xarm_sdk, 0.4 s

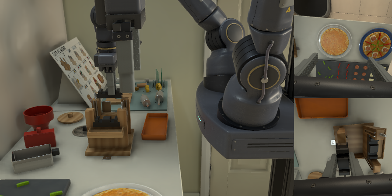R 448 16 1009, -1 0 -100, 0 100 0, 25. L 338 451 1180, 0 0 -100, 0 100 0, 110. Base. Camera 288 909 1304, 5 -94 -34, -100 -4 -4
right.set_servo_cartesian([448.4, 16.0, 1008.8, -179.9, -0.3, 180.0])
right.set_gripper_position(196)
left.set_servo_cartesian([337.6, 450.7, 1179.9, -180.0, -0.1, 180.0])
left.set_gripper_position(850)
base.move(0.0, 0.0, 0.0)

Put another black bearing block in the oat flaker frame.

right.set_servo_cartesian([447.6, 16.4, 1003.4, -179.8, -0.4, 180.5])
right.set_gripper_position(172)
left.set_servo_cartesian([337.8, 450.7, 1179.9, -180.1, -0.1, 180.0])
base.move(0.0, -0.1, 0.0)
